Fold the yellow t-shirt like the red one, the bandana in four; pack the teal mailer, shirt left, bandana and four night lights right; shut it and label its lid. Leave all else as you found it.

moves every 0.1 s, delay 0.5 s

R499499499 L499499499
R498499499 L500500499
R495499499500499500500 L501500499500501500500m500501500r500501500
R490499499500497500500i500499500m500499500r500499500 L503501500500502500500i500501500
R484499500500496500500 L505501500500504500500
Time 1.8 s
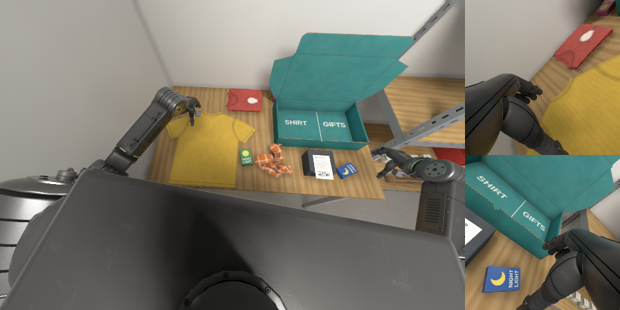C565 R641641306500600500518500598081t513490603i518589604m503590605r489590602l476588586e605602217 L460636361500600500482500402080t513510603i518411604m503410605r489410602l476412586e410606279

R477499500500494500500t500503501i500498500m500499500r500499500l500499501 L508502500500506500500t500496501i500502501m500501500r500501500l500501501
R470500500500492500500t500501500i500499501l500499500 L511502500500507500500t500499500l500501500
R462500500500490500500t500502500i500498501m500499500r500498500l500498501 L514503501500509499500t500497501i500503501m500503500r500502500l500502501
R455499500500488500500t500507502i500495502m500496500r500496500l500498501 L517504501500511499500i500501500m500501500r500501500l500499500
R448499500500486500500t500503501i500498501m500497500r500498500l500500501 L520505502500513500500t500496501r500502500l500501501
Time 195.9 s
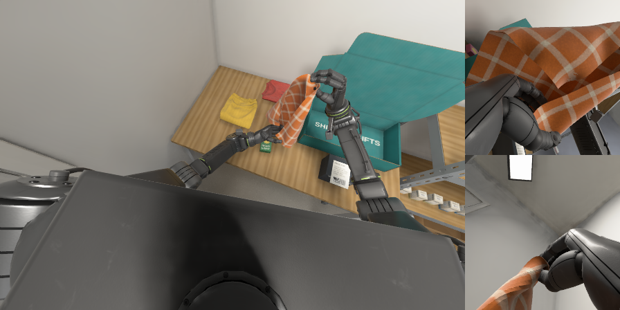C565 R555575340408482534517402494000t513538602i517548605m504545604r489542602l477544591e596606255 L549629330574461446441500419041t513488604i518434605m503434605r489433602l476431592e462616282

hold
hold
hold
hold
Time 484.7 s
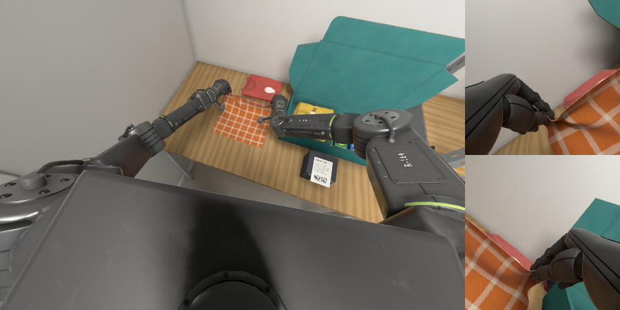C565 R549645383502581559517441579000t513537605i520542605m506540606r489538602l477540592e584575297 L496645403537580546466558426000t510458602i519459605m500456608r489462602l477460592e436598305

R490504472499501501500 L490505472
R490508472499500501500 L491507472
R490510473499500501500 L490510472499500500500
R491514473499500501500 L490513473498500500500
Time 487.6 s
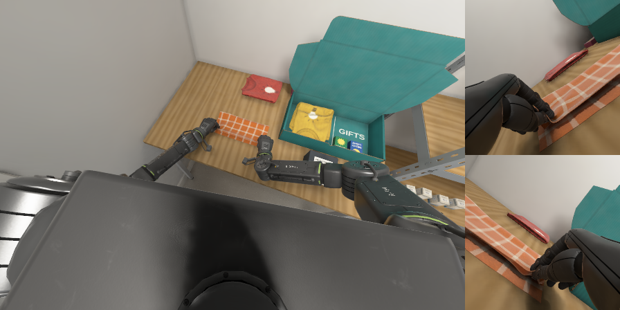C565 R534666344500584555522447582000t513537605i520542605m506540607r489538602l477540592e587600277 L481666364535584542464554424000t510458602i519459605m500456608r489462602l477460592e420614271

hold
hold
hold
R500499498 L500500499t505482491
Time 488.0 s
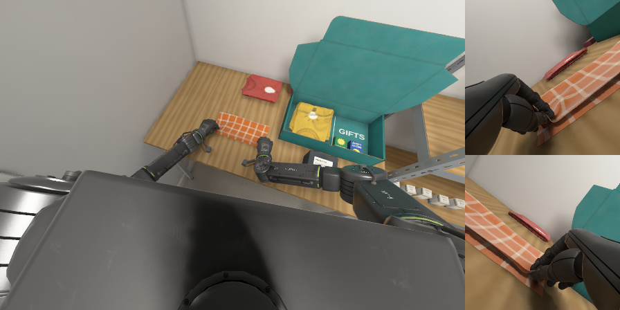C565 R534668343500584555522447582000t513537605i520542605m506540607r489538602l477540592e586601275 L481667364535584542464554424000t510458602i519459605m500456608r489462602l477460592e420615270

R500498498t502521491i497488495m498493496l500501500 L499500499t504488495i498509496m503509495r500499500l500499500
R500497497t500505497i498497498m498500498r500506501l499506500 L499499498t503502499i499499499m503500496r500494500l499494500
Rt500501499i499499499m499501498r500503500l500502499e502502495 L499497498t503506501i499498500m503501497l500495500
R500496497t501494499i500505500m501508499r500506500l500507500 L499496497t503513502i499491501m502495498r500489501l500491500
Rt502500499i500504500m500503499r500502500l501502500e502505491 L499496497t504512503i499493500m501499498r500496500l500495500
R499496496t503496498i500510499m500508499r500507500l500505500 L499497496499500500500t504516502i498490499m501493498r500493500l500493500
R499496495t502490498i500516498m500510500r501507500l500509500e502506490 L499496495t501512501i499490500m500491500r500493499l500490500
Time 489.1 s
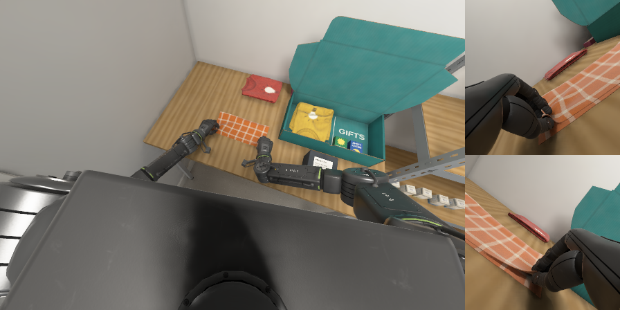C565 R534666342500584555522447582000t512532605i517543606m503546605r489544602l477546592e587602274 L480667363535584542464554424006t513470604i518452605m503452605r489452602l476451592e419614269

R497483492499498500500e509501490 L495482491501501500500
R497484497498495500500t500498500i500502500m500502500r500503500l500503500 L492485493501502500500
R496483501497490499500t500497500m500502500r500503500l500503500 L487485495502504500500
R494480503495486498500t500497500i500502500m500503500r500503500l500503500 L483483495503506499500
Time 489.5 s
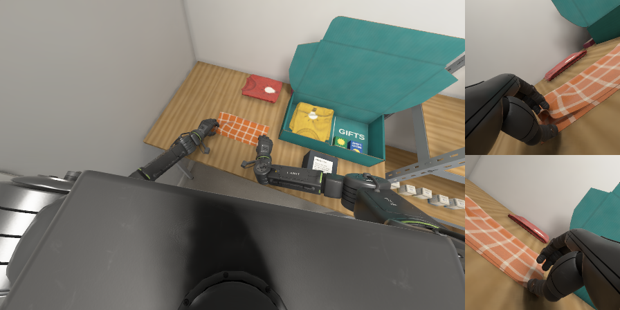C565 R533664340500584554522447582024t513521604i517559605m503557605r489555602l477558592e588604270 L480665361535584542464553423023t513479605i517443606m503443605r489443602l476442592e417614268

R493479503494483498500t500496500i500503500m500504500r500504500l500503500 L481482494503507499500
R492479504494482498500m500503500 L480484493503507499500
R493482504494482498500t500496500i500504500m500504500r500504500l500504500 L482486492503507499500
R492485504494482497500m500502500r500502500l500503500 L483490492503507499500
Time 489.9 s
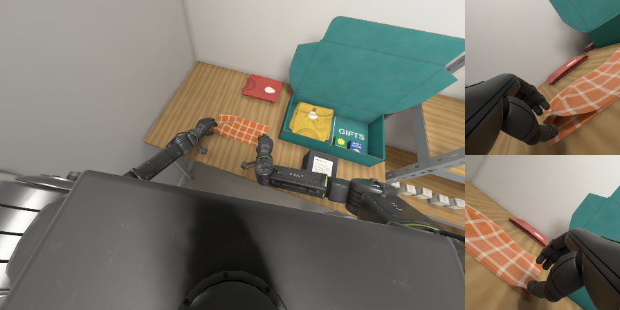C565 R532659338499585553519448583026t512520604i517559605m503559605r490559602l477561592e591604267 L478659358535584542463553424023t513479605i518443606m503443605r489442602l476441592e412611266

R492488505493482497500t500496500i500504500m500504500r500504500l500504500e511476516 L485493492504507499500
R492489505493482497500m500502500r500502500l500502500e508475518 L485496492504507499500
R492490506493482496500t500496500i500504500m500504499r500504500l500504500 L486499492505507498500
R492491505493483496500i500502500m500502499r500502500l500502500 L487501491505506498500
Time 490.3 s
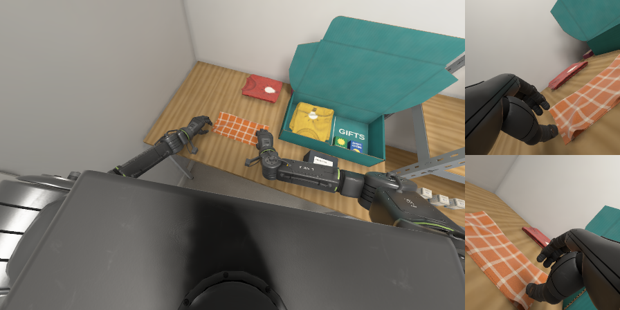C565 R529653339492588546502454589034t512516604i517562605m503563605r490563602l477564592e597598269 L471654356539582542458556429023t513479605i518443606m503443605r489442602l476441592e404606266

R492492506493483496500t500496500i500504500m500504500r500504500l500503500 L488503491506506498500
R492494505493483497500i500502500m500502500r500502500 L490504491506505498500
R493495505494486497500t500497500i500503500m500503500r500503500l500502500 L492505492505505498500
R495497504495490498500m500502500l500502500 L495505494503503498500
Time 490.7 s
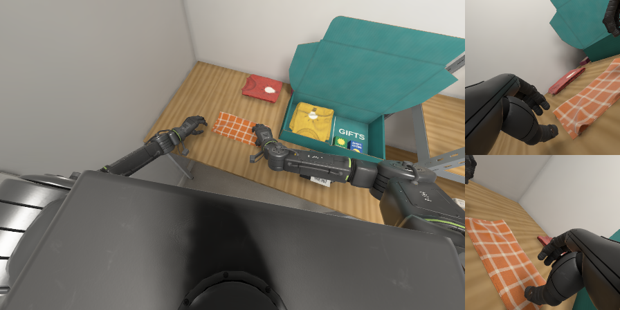C565 R526649341486592537481461590042t512512604i517567605m503567605r490567602l477569592e601591274 L466652354543580542453560435023t513479605i518443606m503443605r489442602l476441592e398602265

R498498502497494499500 L497503496502502499500
hold
hold
hold
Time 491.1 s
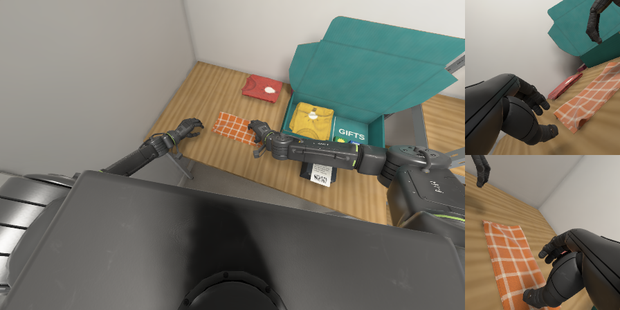C565 R523647343484595527462469587049t512508604i518570605m503570605r489571602l477572592e602583280 L462653351548576544450565442023t513479605i518443606m503443605r489442602l476441592e397601262

hold
hold
hold
L501499499
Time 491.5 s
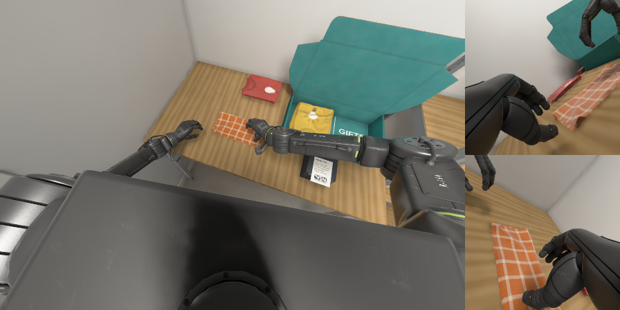C565 R522646343484596522456473585052t512507604i518572605m503572605r489572602l477574592e601579283 L461654350550574544450567445023t513479605i518443606m503443605r489442602l476441592e398602261

L502499499
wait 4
R499500498 L499499498 B501500500
R497500497 L498499497 B502499499
R496500496 L496500496 B503498499
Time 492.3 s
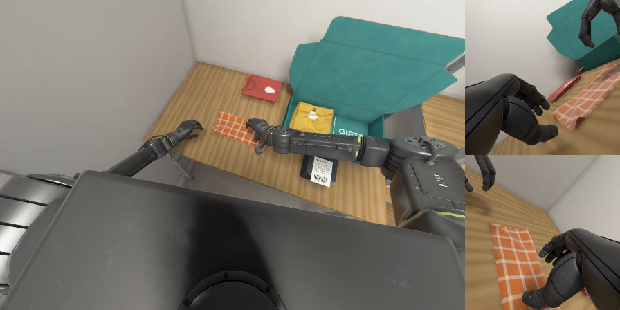C565 R522646344484596522456473585052t512507604i518572605m503572605r489572602l477574592e601579284 L462654350550574544450567445023t513479605i518443606m503443605r489442602l476441592e398602261

R494499495500499500500 L495500494 B505497498
R493499493 L493500492500499500500 B506496498
R491499492 L491499490 B508495498
R490500490 L490499489 B509494497
R489499489 L488499487 B510494496
R487500488500499500500e494503503 L487500487500499500500 B511493496
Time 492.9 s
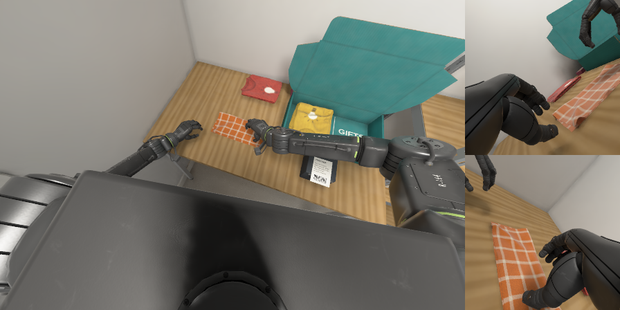C565 R521647343484596522456473585052t512507604i518572605m503572605r489572602l477574592e601579284 L461654350550574544450567445023t513479605i518443606m503443605r489442602l476441592e398602261

R486500487e493503504 L485499485e496497484 B512492497
R484500486 L484500484 B513492496
R484500486500499500500 L484499483500499500500 B513492495
R483499484500498500500 L483500482 B514491495
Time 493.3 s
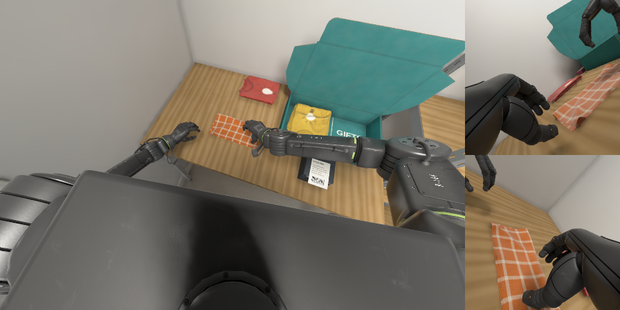C565 R518646341484596522455473585052t512507604i518572605m503572605r489572602l477574592e600580284 L458654347550574545451567444023t513479605i518443606m503443605r489442602l476441592e397601258

R482499484 L482500482500499500500 B514491496
R482499484 L482500481500499500500 B515491495
R482499484500499500500 L482499482 B515491495
R482499484 L482499481500499500500 B515491495
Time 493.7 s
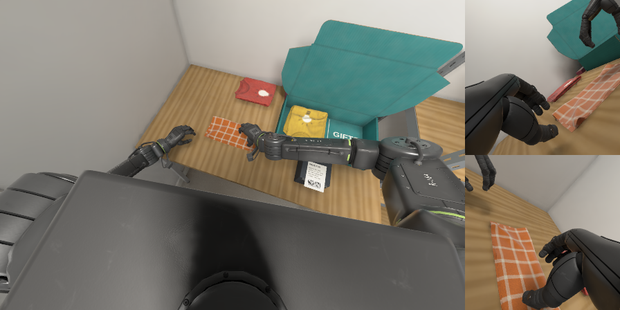C565 R514647337484596522454473585052t512507604i518572605m503572605r489572602l477574592e598582285 L453654343549574545451567444023t513479605i518443606m503443605r489442602l476441592e395600252

R483499484500498500500 L483499481500498500500 B514491495
R483500483e489506503 L483500481 B514491495
R483499484e489505504 L484500482 B514491496
R484500485e489506503 L484500483 B513492496
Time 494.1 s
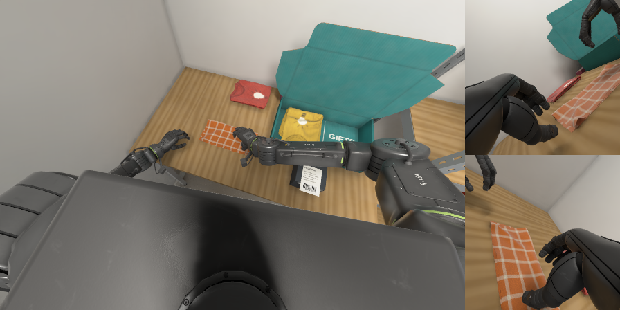C565 R507647332484596522453473584052t512507604i518572605m503572605r489572602l477574592e595584285 L447654337549574546452567443023t513479605i518443606m503443605r489442602l476441592e393597247

R485500486500499500500e489507502 L485500484500499500500 B512492496
R486500486e490506501 L486499485 B511493496
R487499487 L488499485 B511494497
R489499488500499500500 L489499487 B510495497
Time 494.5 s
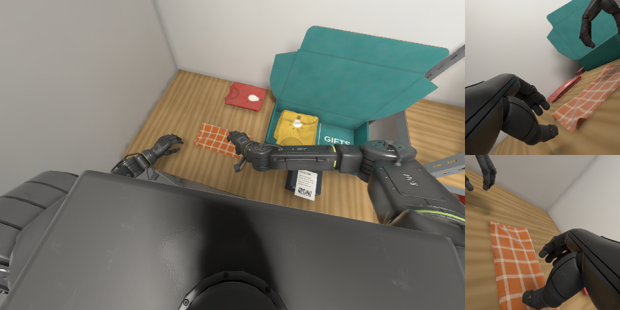C565 R501646327483596521451473583052t512507604i518572605m503572605r489572602l477574592e592587286 L441654331548574546453567442023t513479605i518443606m503443605r489442602l476441592e391594241

R490499490 L490500488500499500500 B508495497
R492499491 L492500491 B506495497
R493499492 L494499491 B505496498
R496499493 L496499493 B504498499
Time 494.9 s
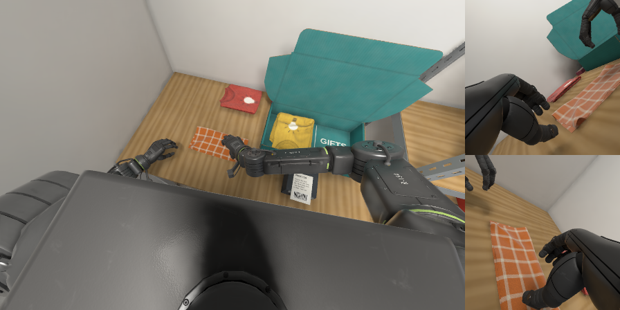C565 R496647322483596521451473583052t512507604i518572605m503572605r489572602l477574592e588589287 L435654326548574547453567442023t513479605i518443606m503443605r489442602l476441592e390592236

R497500496500499501500 L497499495 B503499500
hold
hold
hold
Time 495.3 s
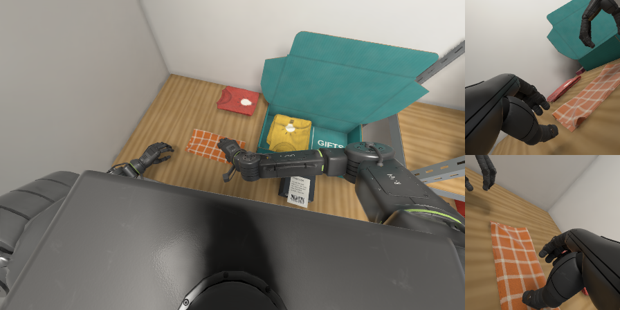C565 R492647319483596521450473582052t512507604i518572605m503572605r489572602l477574592e585591286 L432654322547574547454567441023t513479605i518443606m503443605r489442602l476441592e390590233

hold
R500499500500499500500i500501500r500501500
R499500502500497499500t501498500i500502500m500502500r500502500l500501500
R497500506499494498500
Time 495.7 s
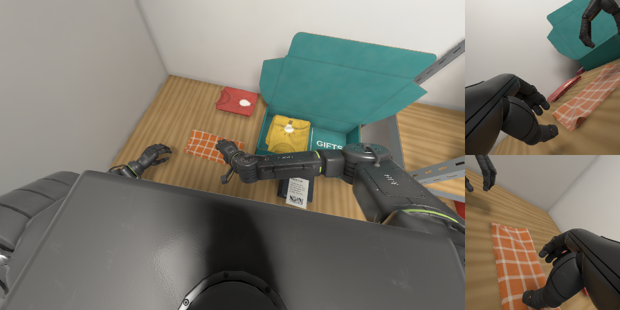C565 R491647318483596521450473582052t512507604i518572605m503572605r489572602l477574592e584592287 L430654320547574547454567441023t513479605i518443606m503443605r489442602l476441592e389589233

R495500509498490497500t500498500r500502500l500502499
R492500512497487496500t500498500i500502500m500502500r500502500
R490501514497484495500t500498500l500502499
R490503517497482495500t500497500i500503500m500503500r500502500l499504499
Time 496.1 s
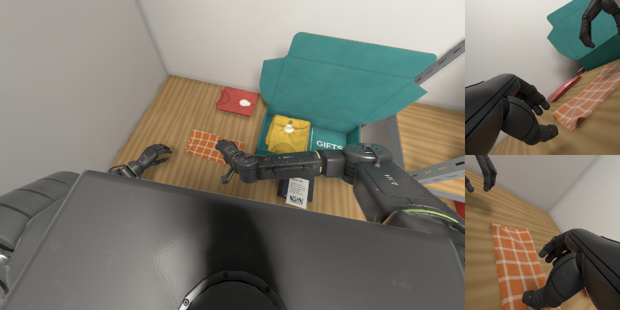C565 R491647318482596521449473582052t512507604i518572605m503572605r489572602l477574592e584592287 L430654321547574547454567441023t513479605i518443606m503443605r489442602l476441592e389589233

R490504518497481495500i500502500m500502500
R490505518497482495500t500497500i500503500m500503500r500503500l499505498
R489506518497482494500r500502500e471464526
R489507518497482494500t500497500i500503500m500503500r500503500l500503499
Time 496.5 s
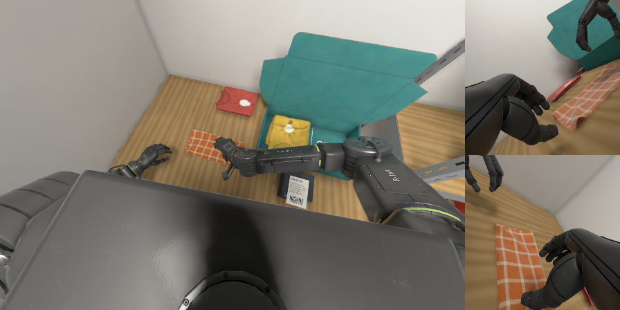C565 R489647321483597517441476577057t513505604i518574605m503574605r489575602l477574592e583588290 L430654321547574547454567441023t513479605i518443606m503443605r489442602l476441592e389589233

R490509518496482494500
R490511518496482494500t500497500i500502500m500503500r500503500l500504498e452463520
R490514518497482495500m500502500e441465516
R491515517498485496500i500502500r500502500l500502499
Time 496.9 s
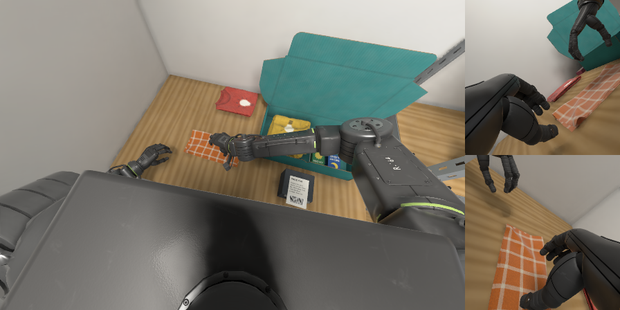C565 R486649326487599510425483563063t513502604i518577605m503577605r489577602l477578591e578579298 L430654320547574547454567441023t513479605i518443606m503443605r489442602l476441592e389589233

R493514516500489497500t500499500i500501500
R494514512500492497500e457495498
R496513508500493498500e474507496
R499512503499495497500e487513496
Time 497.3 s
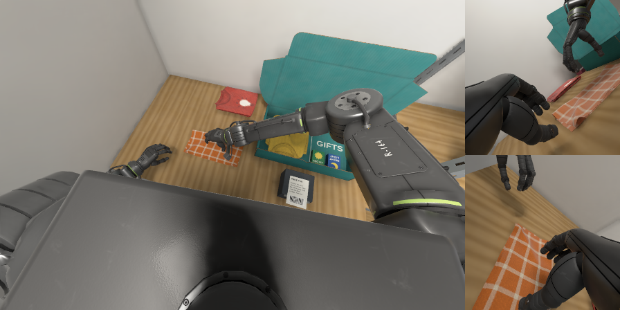C565 R482653332492600504412491546069t513499604i518580605m503580605r489580602l477580590e565567306 L430654320547574547454567441023t513479605i518443606m503443605r489442602l476441592e389589233

R501508501e494510497
R501504500500499499500e497505498
Re498502499
hold
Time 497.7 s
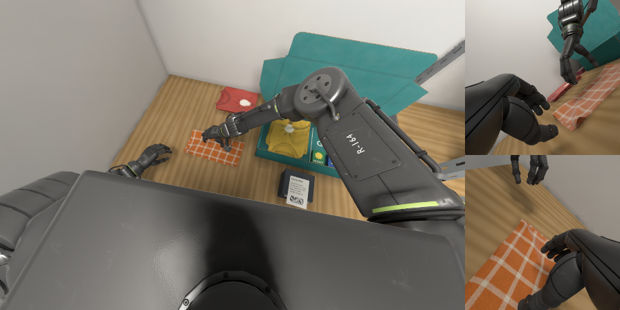C565 R479658338496600501406495533072t512497604i518582605m503581605r489582602l477580590e547559308 L431654320547574547454567441023t513479605i518443606m503443605r489442602l476441592e390589232

hold
hold
R501501499
R501504498
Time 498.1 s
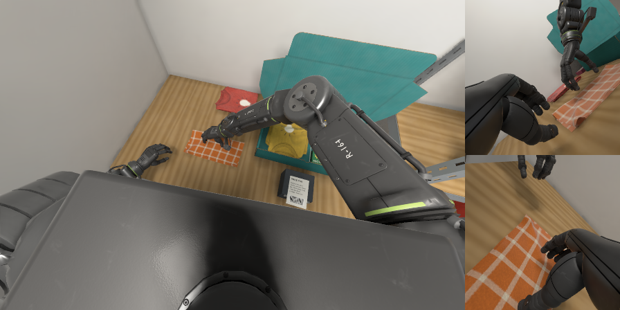C565 R479661339498600500404498528072t512497604i518581605m503581605r489582602l477580590e543563307 L431654320547574547454567441023t513479605i518443606m503443605r489442602l476441592e389589232

R501508498
R501510498
R500512498
R500512498e499516496
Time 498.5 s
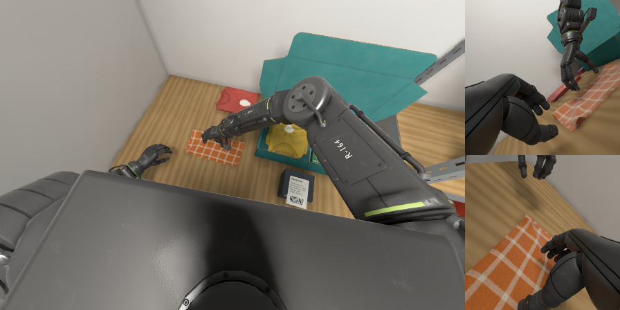C565 R479661339498600500404498528072t512497604i518581605m503581605r489582602l477580590e543563307 L431654320547574547454567441023t513479605i518443606m503443605r489442602l476441592e389589232

R500511498e500515496
R501508499e500513497
R501505499
hold
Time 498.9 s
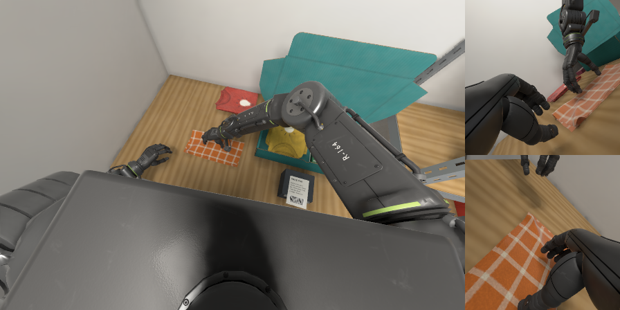C565 R479664339498600500404498528072t512497604i518581605m503581605r489582602l477580590e543565306 L431654320547574547454567441023t513479605i518443606m503443605r489442602l476441592e389589232

hold
hold
hold
hold
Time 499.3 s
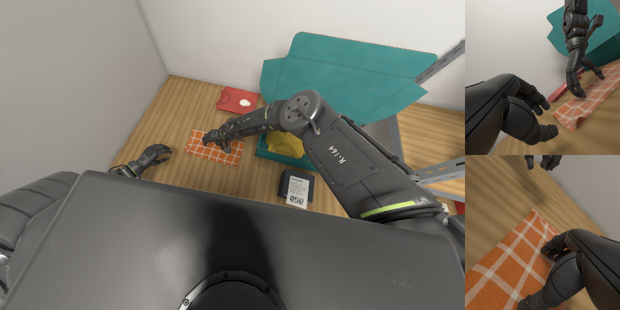C565 R478668339498600500404498528072t512497604i518581605m503581605r489582602l477580590e543569305 L431654320547574547454567441023t513479605i518443606m503443605r489442602l476441592e389589232

R501499499
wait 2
R502499499
R502500499
R501501500
R500502499
R500502499
hold
R501501499
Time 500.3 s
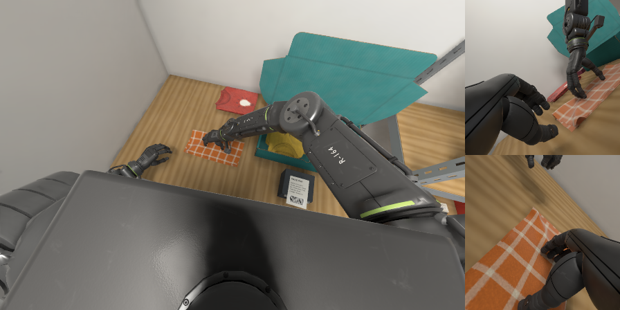C565 R479668339498600500404498528072t512497604i518581605m503581605r489582602l477580590e543570305 L431654320547574547454567441023t513479605i518443606m503443605r489442602l476441592e389589232

R501502499
Rt500502500i500498500m500499500r500498500l499501500
R501501499
Rt500503500i500499500r500495500l500498501
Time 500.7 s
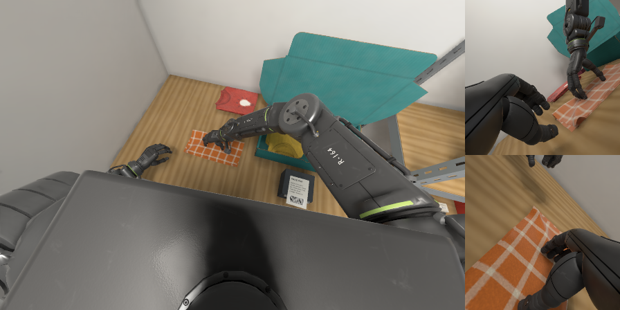C565 R479669339498600500404498528072t513497604i518581605m503581605r489582602l477580590e543571304 L431654320547574547454567441023t513479605i518443606m503443605r489442602l476441592e389589232

Rt500512501i500495500m500496500r500494500l500495502
Rt501521501i500491501m500494500
Rt501521500i500491500m500493500r500496500l500496501
Rt501518499i500493500m500494500r500496500l500496501
Rt501511499i500495500m500495500r500494500l500495500
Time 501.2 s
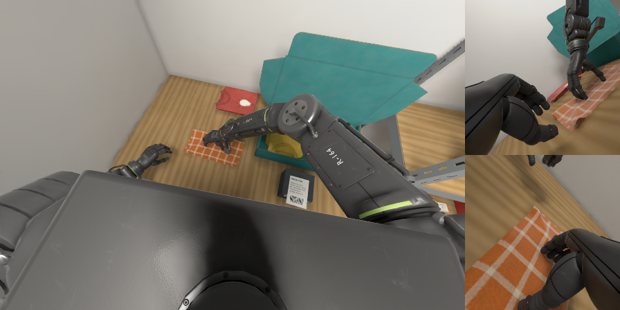C565 R479669339498600500404498528071t513497604i518580605m503581605r489581602l477581589e543571304 L431654321547574547454567441023t513479605i518443606m503443605r489442602l476441592e389589233

Rt500505500i500498500r500496500
Rt500498500i500502500m501500500r500501500l500501500
R501501499t500492500i500505499m500503500r500504500l500505500
Rt500490500i500505500r500505500l500503500
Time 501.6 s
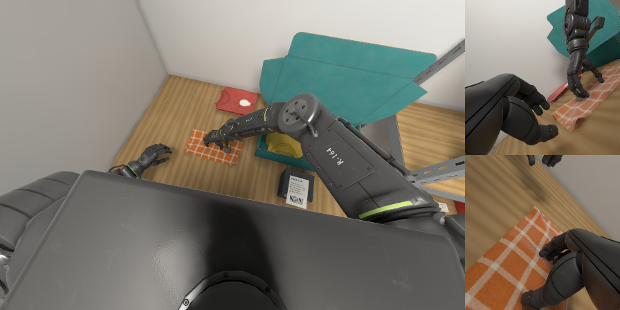C565 R479669339499600500404499528053t513508605i518572606m503576605r489574602l477576591e542571305 L430654321547574547454567441023t513479605i518443606m503443605r489442602l476441592e389589233

R501501499t500489500l500501500
Rt500490500l500501500
Rt500492500
Rt500494500
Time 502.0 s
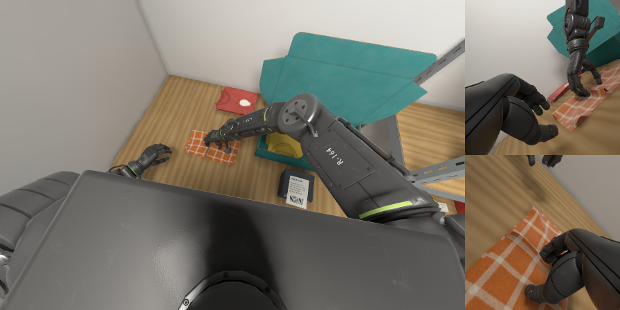C565 R479669339498600500404498528043t513514604i518569606m503571605r489570602l477572592e542571305 L431654321547574547454567441023t513479605i518443606m503443605r489442602l476441592e389589233

Rt500502500r500496500l500496500
Rt501511500i500497500m500498500r500494500l500495500
Rt501519499i500493500m500496500l500496500
Rt501525498i500490500m500494500l500500499
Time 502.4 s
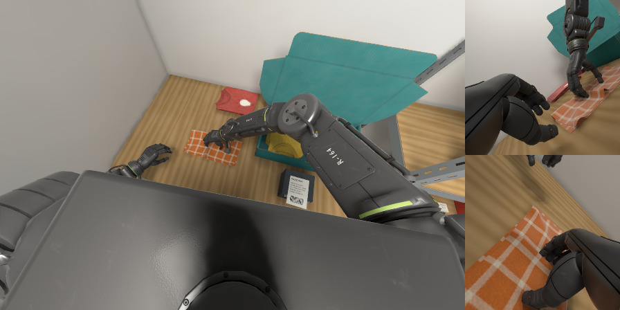C565 R479669339498600500404498528056t512505604i518574606m503574605r489575602l477576592e543571304 L431654320547574547454567441023t513479605i518443606m503443605r489442602l476441592e390589233

R500502499t501523497i500489499m500493500r500497500l499499498
Rt501512498m500492500r500493500l499496498
R501501498t500502499i500495499m500495499r500494500l499496499
Rt500492502i500501500m501500500r500499500l499501500
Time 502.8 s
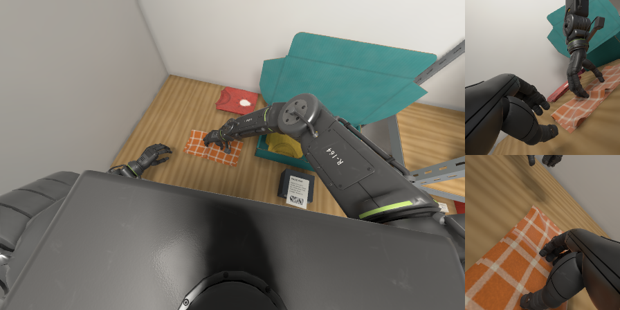C565 R479669339498600500404498528058t512503604i518573606m503574605r489571602l477571593e543571304 L431654320547574547454567441023t513479605i518443606m503443605r489442602l476441592e389589233

Rt499484503i500506501m500504501r500505500l500505500
Rt499484502i500507501m500505501r500506500l500505500
Rt499484501i500506500
R501501499t500485501i500502500
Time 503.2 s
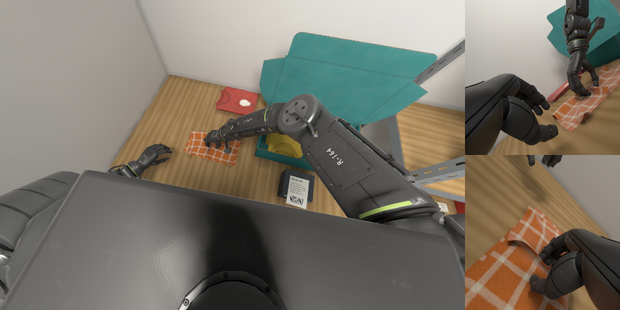C565 R478669339498600501404498528023t513528602i518563605m503566605r489566602l477566592e543572304 L431654320547574547454567441023t513479605i518443606m503443605r489442602l476441592e389589233

Rt500487500
Rt500490500
Rt500498500r500498500
Rt501510500i500497500m500498500r500494500l500495500
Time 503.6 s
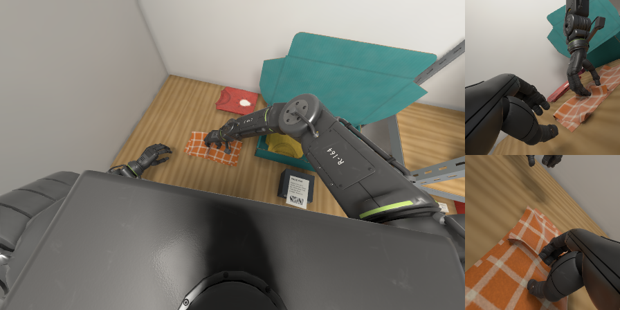C565 R478669339498600501404498528035t513519604i518567606m503567605r489568602l477569592e543571304 L431654320547574547454567441023t513479605i518443606m503443605r489442602l476441592e389589233

Rt501519498i500493499m500496499
R501502499t502526496i500489499m500494499
Rt502523495i500489498m500493499r500497500l500496499
Rt501511498i500493499m500494500r500494500l500494500
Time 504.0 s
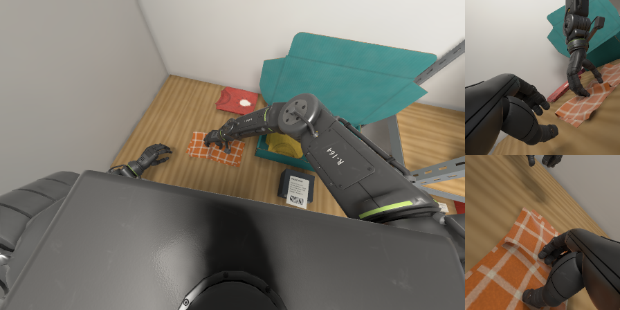C565 R479669339498600500404498528049t512507604i518569606m503568605r489569602l477570592e543571304 L431654321547574547454567441023t513479605i518443606m503443605r489442602l476441592e389589233

Rt500500501m500495500r500493500l500493500
Rt499495502r500493500l500494500
Rt499494502i500500501l500496500
Rt499495502i500501501r500497500l500497500
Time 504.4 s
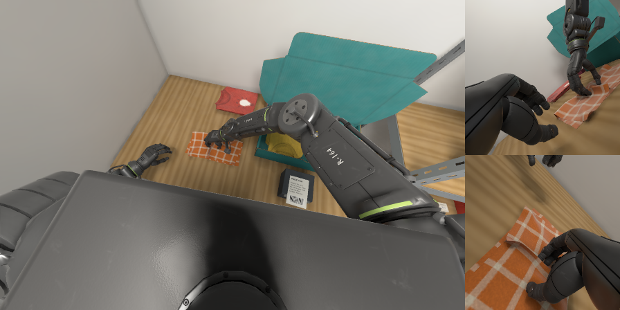C565 R479669339498600500404498528028t513523603i518562605m504565605r489564602l477566592e542571304 L431654321547574547454567441023t513479605i518443606m503443605r489442602l476441592e389589233

R501501498t499495502r500498500
R501502498r500498500l500498500
Rt499496501i500502501m500500501r500499500l500499500
Rt500492501i500504501m500502501r500504500l500504500
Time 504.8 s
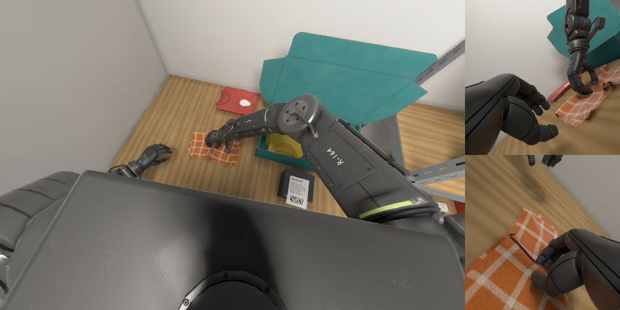C565 R479669339498600501404498528013t514531602i518556604m504558604r489557602l477558592e543572304 L431654320547574547454567441023t513479605i518443606m503443605r489442602l476441592e389589233

Rt500488501i500506500m500505500r500509500l500509500
R501502499t500488501i500507500m500506500r500509500l500509500
Rt500489501i500507500m500505500l500506500
Rt500489502i500505501m500503501
R502501498t499489502
